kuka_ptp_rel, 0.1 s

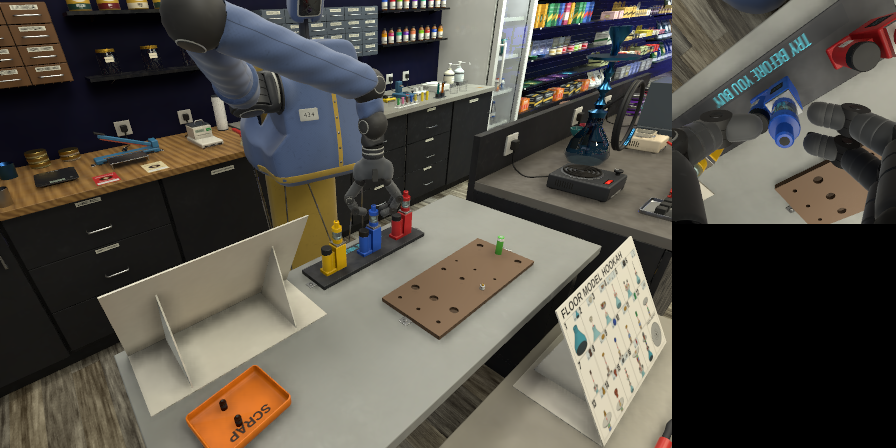R joints 117 23 -114 131 -65 10 130, 542 -29 136, 0 0 -100, 41 91 0, 37, tips 0 -30 159, 15 29 160, -15 29 160. Torso joints 687. Base. Camera 1379 -538 640, -80 37 -48, 44 89 -5

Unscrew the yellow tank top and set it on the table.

PTP_REL {A1 0.58, A2 0.21, A3 0.49, A4 0.06, A5 -0.28, A6 0.84, A7 0.01}
GRIP(36.9)
